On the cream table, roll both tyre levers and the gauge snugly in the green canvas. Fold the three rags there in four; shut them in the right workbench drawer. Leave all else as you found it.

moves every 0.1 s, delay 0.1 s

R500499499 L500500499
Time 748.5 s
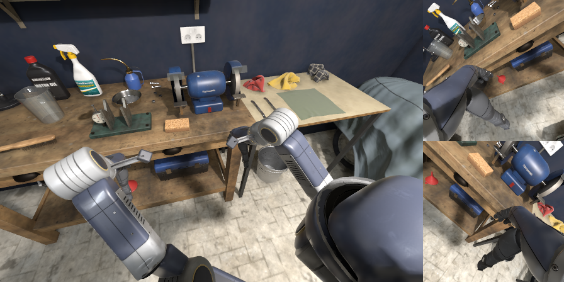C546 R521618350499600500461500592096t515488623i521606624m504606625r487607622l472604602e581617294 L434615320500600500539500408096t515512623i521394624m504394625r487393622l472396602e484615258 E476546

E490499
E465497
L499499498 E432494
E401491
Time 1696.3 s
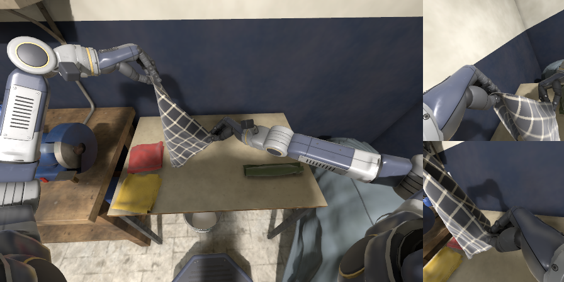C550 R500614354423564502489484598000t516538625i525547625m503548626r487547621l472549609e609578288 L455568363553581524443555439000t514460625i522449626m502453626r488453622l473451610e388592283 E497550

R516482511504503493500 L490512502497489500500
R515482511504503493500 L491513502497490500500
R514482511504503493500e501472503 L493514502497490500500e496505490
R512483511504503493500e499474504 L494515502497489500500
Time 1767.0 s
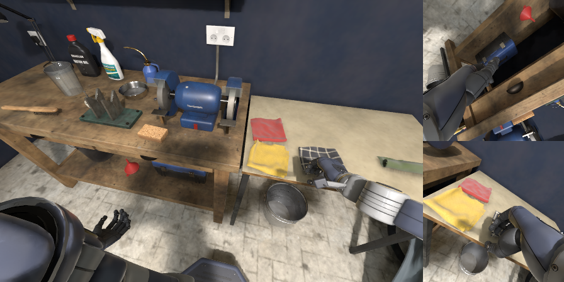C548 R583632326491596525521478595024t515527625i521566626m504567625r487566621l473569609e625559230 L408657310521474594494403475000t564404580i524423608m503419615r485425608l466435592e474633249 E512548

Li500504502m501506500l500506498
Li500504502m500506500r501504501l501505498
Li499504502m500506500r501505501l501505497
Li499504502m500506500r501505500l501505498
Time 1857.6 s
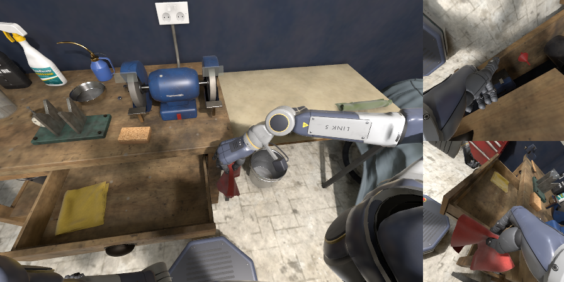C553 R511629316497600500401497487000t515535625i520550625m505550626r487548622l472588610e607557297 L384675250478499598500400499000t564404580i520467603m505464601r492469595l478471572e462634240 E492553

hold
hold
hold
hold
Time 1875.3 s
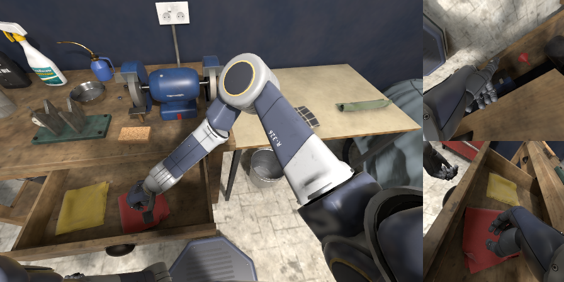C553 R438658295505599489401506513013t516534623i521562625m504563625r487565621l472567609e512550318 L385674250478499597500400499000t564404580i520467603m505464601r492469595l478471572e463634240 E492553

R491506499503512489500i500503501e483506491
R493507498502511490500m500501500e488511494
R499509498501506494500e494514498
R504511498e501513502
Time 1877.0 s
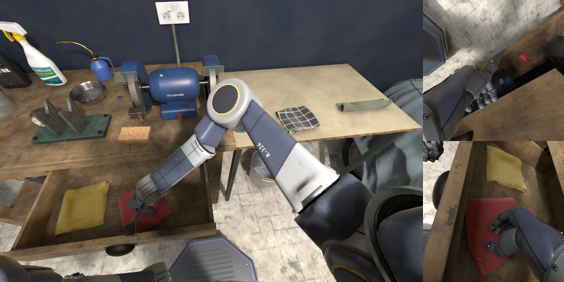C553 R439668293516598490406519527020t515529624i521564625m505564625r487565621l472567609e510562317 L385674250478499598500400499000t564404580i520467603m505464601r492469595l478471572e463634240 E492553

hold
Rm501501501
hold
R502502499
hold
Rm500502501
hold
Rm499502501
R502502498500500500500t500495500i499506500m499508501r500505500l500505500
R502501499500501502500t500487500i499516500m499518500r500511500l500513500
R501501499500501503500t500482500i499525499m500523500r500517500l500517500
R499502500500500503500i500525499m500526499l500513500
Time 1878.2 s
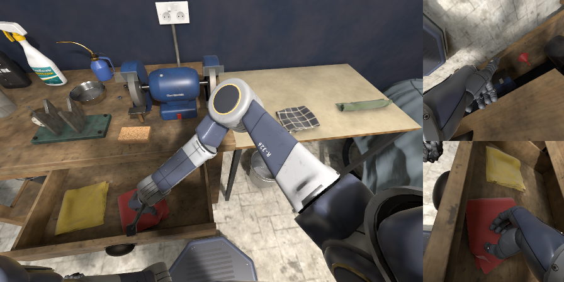C553 R438667293513599490405515528049t515515624i520580625m504579624r487579622l472582609e511563318 L385674250478499598500400499000t564404580i520467603m505464601r492469595l478471572e462634240 E492553

R498503500501500502500i500520498m500521499r500508500
R498503500501500502500i500513499m500515500r500503500l500502500
R499502500500500502500i500507499l500501500
R499502500500500502500i501501500m501505501
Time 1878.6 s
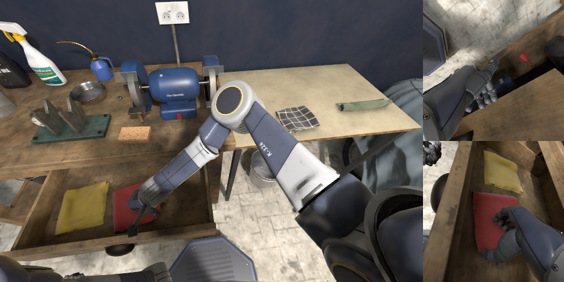C553 R437667294509599491405512528068t515510624i520595624m504592623r487583622l472586609e512565319 L385674250478499598500400499000t564404580i520467603m505464601r492469595l478471572e462634240 E492553

R499502499501500503500t500507500i501493502m500501502
R499502499501500503500t500515499i500487502m500496502
R499502499501500503500t501521497i500484501m500494501
R499503499501500503500t501519497i500487500m500494501r500499500l500499500
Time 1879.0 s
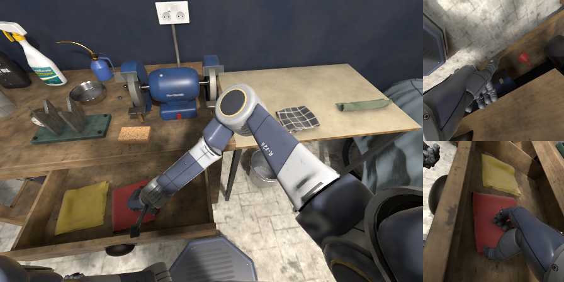C553 R436668294504600494404505529042t516527623i521580625m504587624r487584622l472586609e515568319 L385674250478499598500400499000t564404580i520467603m505464601r492469595l478471572e463634240 E492553

R499503499500500503500t501510498m500494500r500496500l500495500
R499502499500500502500t500502501i500496500m500494501r500493500l500493500
R500502499500500502500t499497501m500495500r500493500l500493500
R501502499501500502500t499496502r500494500l500495500
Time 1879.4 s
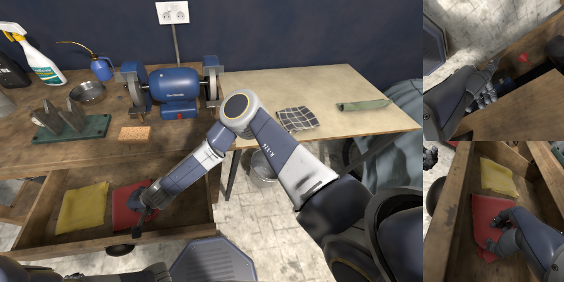C553 R435668294500600494404501529032t516531623i521575625m504582625r487577622l472578609e517571320 L385674250478499598500400499000t564404580i520467603m505464601r492469595l478471572e463634240 E492553

R502503499500500502500t499496501m500497500r500496500l500496500
Rt499496501
Rr500498500
Rt499495501i500501500
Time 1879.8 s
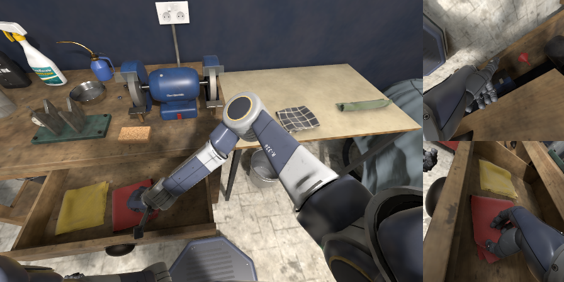C553 R435668294498600494404500529033t515530623i521575625m504580625r487573622l472575609e518573320 L385674250478499598500400499000t564404580i520467603m505464601r492469595l478471572e463634240 E492553

R502502499
hold
Rt500495501
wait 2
R501501499500500497500
R501501499499499494500e488490496
R501501500499499492500e487491495
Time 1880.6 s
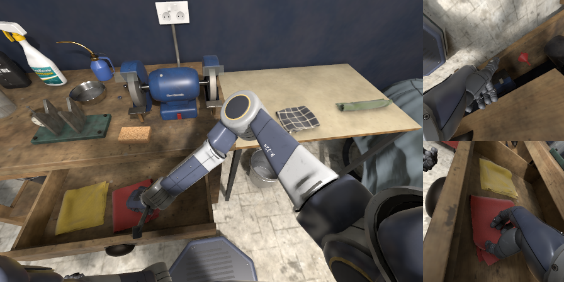C553 R435668294503600494404505528036t516527624i521575625m504580624r487573622l472575609e516571320 L385674250478499598500400499000t564404580i520467603m505464601r492469595l478471572e463634240 E492553

R501501499499499493500
R501501499499499495500i500501500
hold
Rt500486500i500507500m500502501r500510500l501509500
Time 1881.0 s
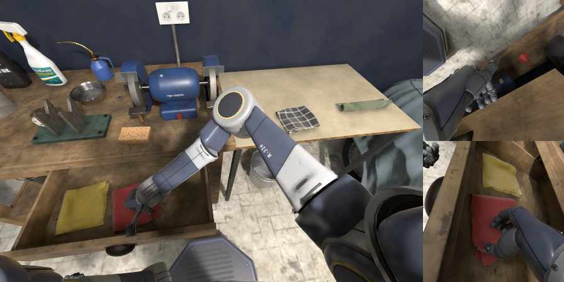C553 R434668294509599493404510527037t515525624i521576625m504580624r487573622l472575609e512568318 L385674250478499598500400499000t564404580i520467603m505464601r492469595l478471572e463634240 E492553

Rt500485500i500510500m501505501r500511500l501508500
Ri500510500
Ri500509500m501505501r500504500l500504500
Rm500505502
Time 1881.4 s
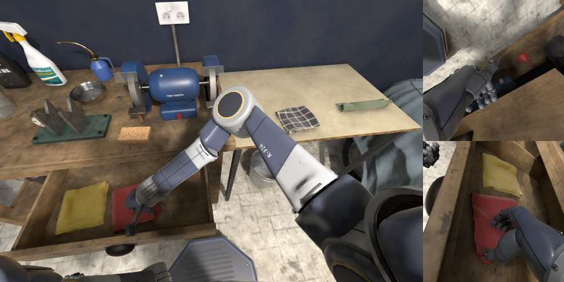C553 R434668295509599493404510527057t515511624i521584625m504582624r487584622l473585609e512568318 L385674250478499598500400499000t564404580i520467603m505464601r492469595l478471572e462634240 E492553

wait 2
Ri500503501
Ri500501501m500505502
hold
Rt499497500i501500500
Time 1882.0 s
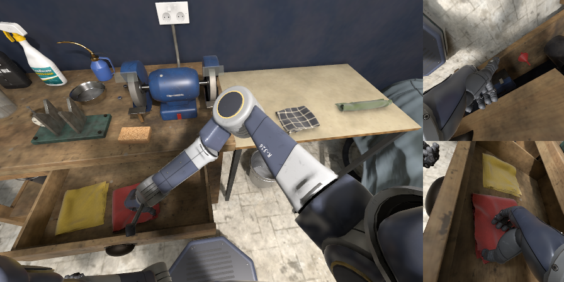C553 R434668295508599493404510527061t515508624i521586626m504582625r487584622l473586609e512568319 L385674250478499598500400499000t564404580i520467603m505464601r492469595l478471572e462634240 E492553

hold
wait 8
R502497499
R502491500499501499500
R500487501
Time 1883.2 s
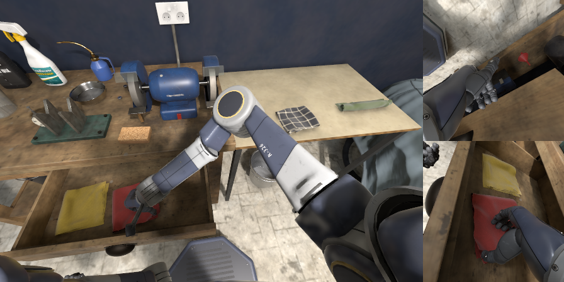C553 R435666295509599493404511527063t515507624i522586626m504585627r487584622l473586609e513566319 L385674250478499598500400499000t564404580i520467603m505464601r492469595l478471572e462634240 E492553

R501484501m500501500
R506480503500498500500
R507485503
Re502494501
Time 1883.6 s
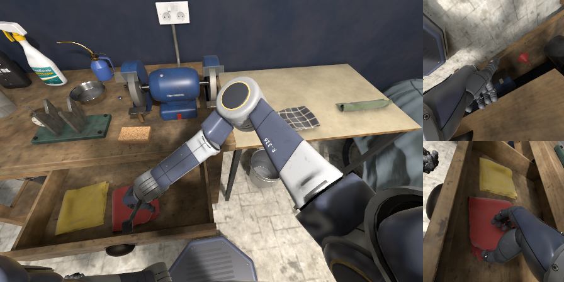C553 R436659296509599492404511527064t514507624i522586626m504587627r487584622l473586609e516561320 L385674250478499598500400499000t564404580i520467603m505464601r492469595l478471572e463634240 E492553

hold
hold
R515493505500497500500t501507500i499495499m500494498r500494500l500495500
R529486510501493500500t501513500i499489499m500488498r500488500l500489500
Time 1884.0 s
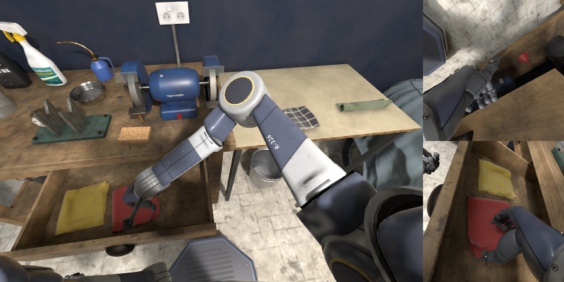C553 R439658297509599492404511525062t515508624i521585626m504586626r487583622l473585609e518559321 L385675250478499598500400499000t564404580i520467603m505464601r492469595l478471572e463634240 E492553

R535483513501492500500t500513500i500488500m500487499r500488500l500489500e536484512
R535484512500492499500t500511500i500488500m500488500r500488500l500490500e537486510
R534484511500493499500t500510500i500489500m500488500r500489500l500489500e533481506
R533483511501493499500t500509500i500489500m500489500r500495500l500494500
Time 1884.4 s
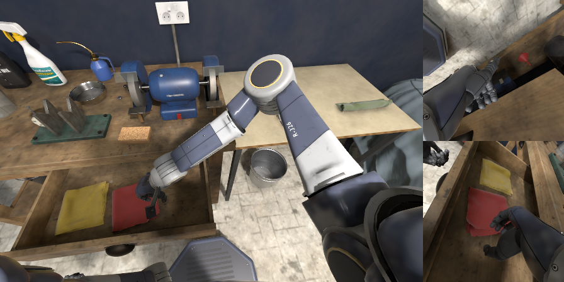C553 R453651302510599495402511514032t515523624i521570625m504570625r487567622l472570610e533552325 L385674250478499598500400499000t564404580i520467603m505464601r492469595l478471572e462634240 E492553

R533484512501492499500t500508500i500496500m500495500r500496500l500495500
R533484512500492499500t500503500i500496500m500496500e539489501
R534484512500492499500i500499500m500499500l500498500
R534484511500492499500t500503499i500496499m500498499
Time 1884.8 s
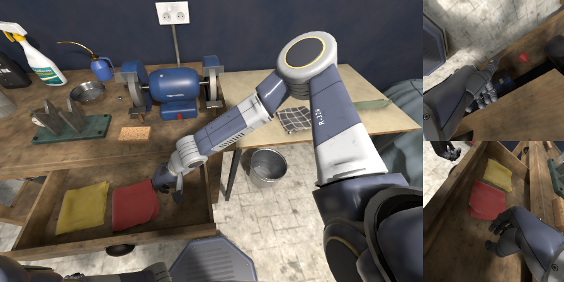C553 R466644307511599497401512504019t515530624i521564625m504563625r487563622l472566610e550545325 L385674250478499598500400499000t564404580i520467603m505464601r492469595l478471572e462634240 E492553

R533484511501492499500t500502500i500499500m500499500
R533484511501492499500t500505499i500498500m500498500
R533484512500492499500t501510497i500495499m500497499e544504491
R533484512500492500500t500501500i500499500m499500500e542504488
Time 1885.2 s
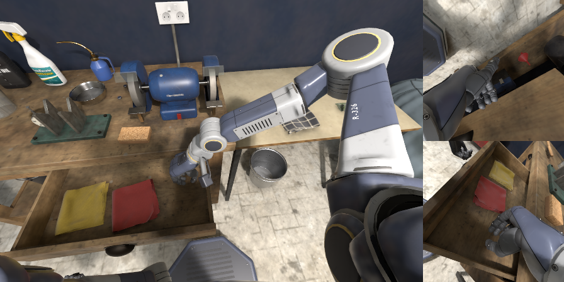C553 R480637313512599499401512492013t515533624i521562625m504561625r487563622l472565610e569545322 L385674250478499598500400499000t564404580i520467603m505464601r492469595l478471572e462634240 E492553

R533484512501492500500t499496501i500502500m500502500e538505486
R533484511501492499500t499494502m500502501e537504484
R533484511500492499500e534504483
R533484512500492499500e529503483
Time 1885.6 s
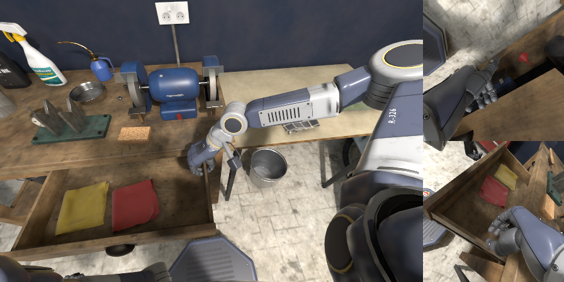C553 R495630318512599502403513481015t515532624i521562625m504562625r487563622l472565610e585546314 L384674250478499598500400499000t564404580i520467603m505464601r492469595l478471572e462634240 E492553

R533484512500492499500e526502483
R532485513501492499500e521501484
R527492518503490497500
R523499523504487496500
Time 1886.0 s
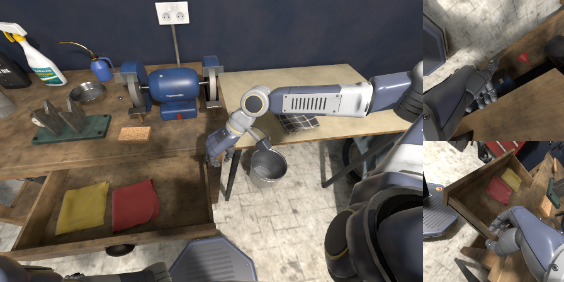C553 R510624326514599506407515467016t515531624i521563625m504562625r487563622l472565610e595547308 L384674250478499598500400499000t564404580i520467603m505464601r492469595l478471572e462634240 E492553

R521502525504486495500
R521502525504487495500
R521502525504487495500e497501503
R522501525505486495500e496498503
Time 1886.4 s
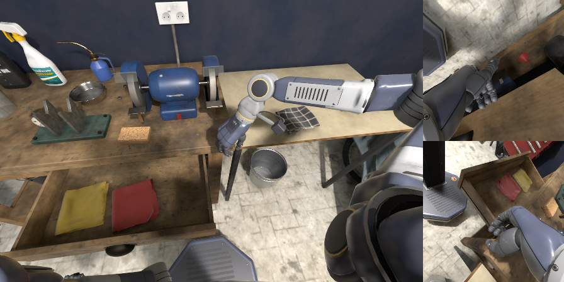C553 R519625335517597514415522452016t515531624i521563625m504562625r487563622l472565610e594550308 L384674250478499598500400499000t564404580i520467603m505464601r492469595l478471572e462634240 E492553

R521501525505486495500e496498503
R521502525505486496500e495500504
R521502525505486496500
R522502524505487495500
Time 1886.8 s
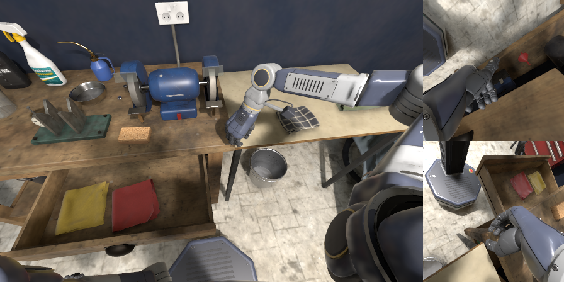C553 R530626349520594526431532435016t515531624i521563625m504562625r487563622l472565610e593550310 L384674250478499598500400499000t564404580i520467603m505464601r492469595l478471572e462634240 E492553

R522502524505487495500
R521502525504487496500
R521502525504486496500e494499504
R522502524505486495500
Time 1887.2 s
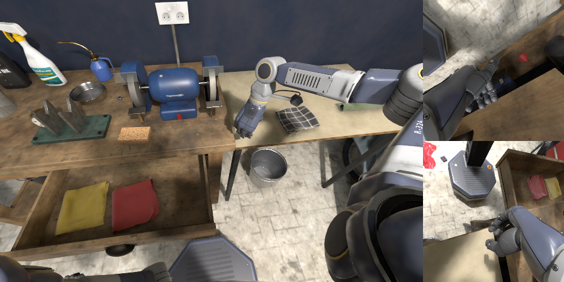C553 R538627359519592535445540426016t515531624i521563625m504562625r487563622l472565610e591551311 L384674250478499598500400499000t564404580i520467603m505464601r492469595l478471572e462634240 E492553

R522501525505487495500
R521501525505487496500
R522502524505486496500
R522502524505486495500
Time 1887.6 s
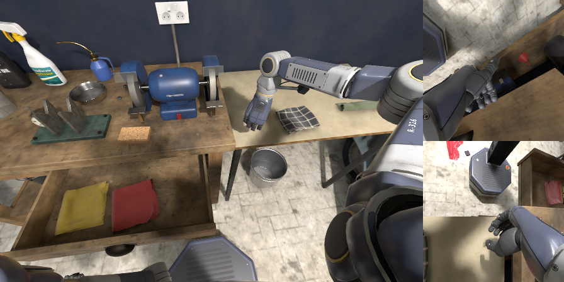C553 R548627371517588545464548420016t515531624i521563625m504562625r487563622l472565610e590552313 L384674250478499597500400499000t564404580i520467603m505464601r492469595l478471572e462634240 E492553

R522501525505487495500e494500504
R522501525505487496500e494501505
R522502525505487496500e495503504
R520502523504487496500
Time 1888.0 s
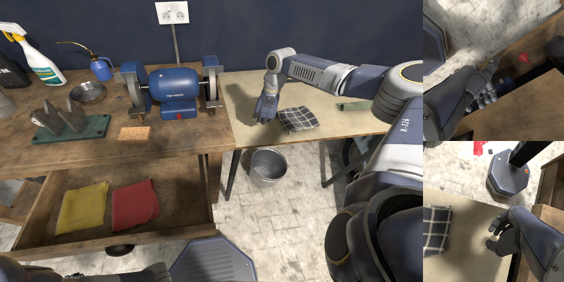C553 R558628382512583554484556418016t515531624i521563625m504562625r487563622l472565610e588553314 L384674250478499598500400499000t564404580i520467603m505464601r492469595l478471572e462634240 E492553

R513501514503492497500
hold
hold
hold
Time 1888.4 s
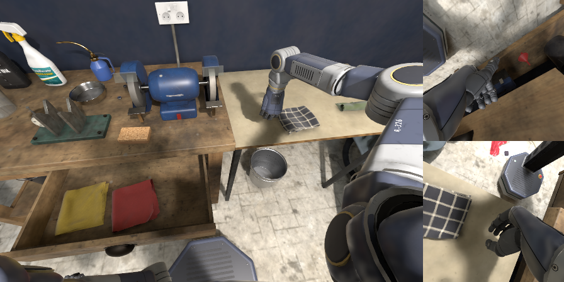C553 R562629387509581558494559419016t515531624i521563625m504562625r487563622l472565610e587553314 L384674250478499598500400499000t564404580i520467603m505464601r492469595l478471572e462634240 E492553

hold
R500499499
R499499499
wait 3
B500496500
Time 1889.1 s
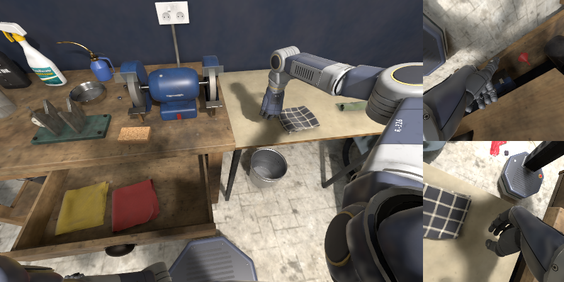C553 R562629388510581558494559419016t515531624i521563625m504562625r487563622l472565610e587553315 L384674250478499598500400499000t564404580i520467603m505464601r492469595l478471572e462634240 E492553

B500486500
B500472500
B500459500
R506501500 B499449500
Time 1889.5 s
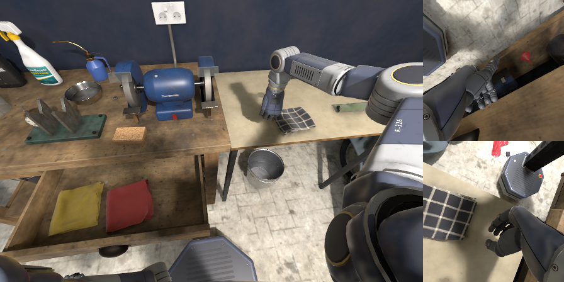C553 R563629388510581558494559419016t515531624i521563625m504562625r487563622l472565610e589553315 L386675250478499598500400499000t564404580i520467603m505464601r492469595l478471572e464634240 E492553

B499444500
B500445500
B500450500
B500459500
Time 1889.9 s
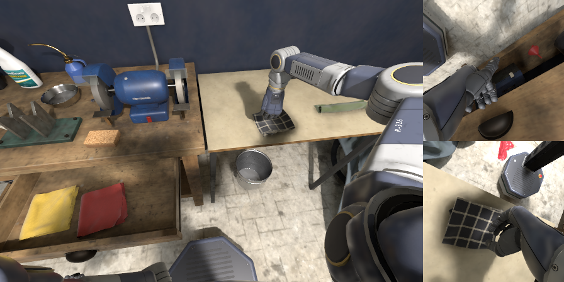C553 R562629388509581558494559419016t515531624i521563625m504562625r487563622l472565610e583553314 L384674250478499597500400500000t564404580i520467603m505464601r492469595l478471572e459634239 E492553

B500471500
B500486500
hold
hold
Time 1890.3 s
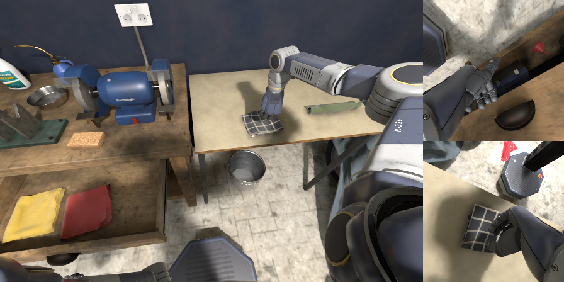C553 R561629387509581558494559419016t515531624i521563625m504562625r487563622l472565610e585553315 L383674249478499597500400499000t564404580i520467603m505464601r492469595l478471572e460634240 E492553

hold
hold
hold
hold
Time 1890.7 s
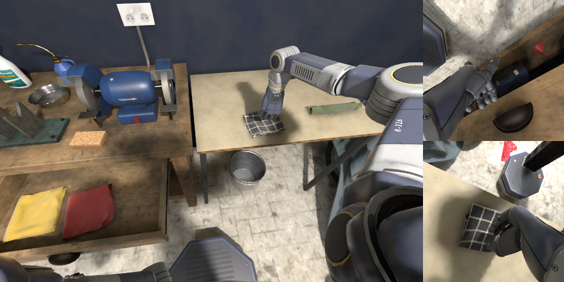C553 R562629388510581558494559419016t515531624i521563625m504562625r487563622l472565610e587553315 L384674250478499598500400499000t564404580i520467603m505464601r492469595l478471572e462634240 E492553

hold
hold
R499507504
R499516509
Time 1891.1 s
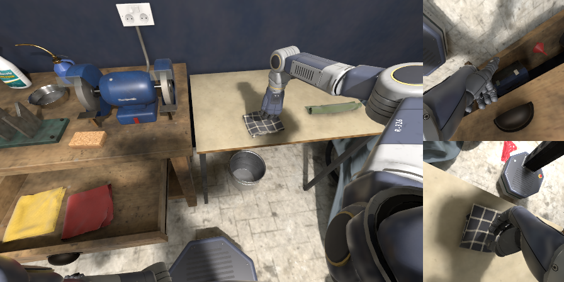C553 R562631389510581558494559419016t515531624i521563625m504562625r487563622l472565610e586554315 L384674250478499598500400499000t564404580i520467603m505464601r492469595l478471572e462634240 E492553

R499520511
R499520512
R498519511
R498517510
